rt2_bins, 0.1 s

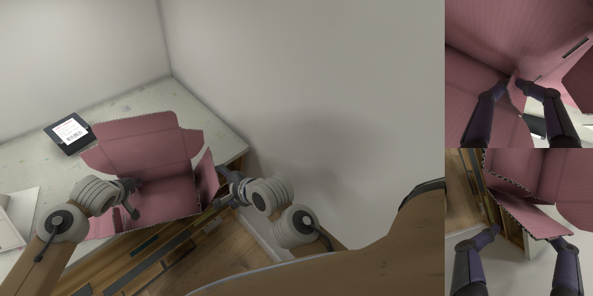R 363 -174 73, 64 16 -75, 76 -1 65, 65, tips 0 -41 146, 0 41 146. L 492 68 35, 48 -16 -86, -23 93 -30, 0, tips 0 1 141, 0 -10 148. Base. Head -27 52. Camera 82 -34 654, 55 -28 -79, -46 -89 0

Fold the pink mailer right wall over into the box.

0 129 133 129 128 128 128 122 128 128 128 128 128 128 128 128 128 128 128 128 255 128 128 128 128 128 128 128 128 128 128 128
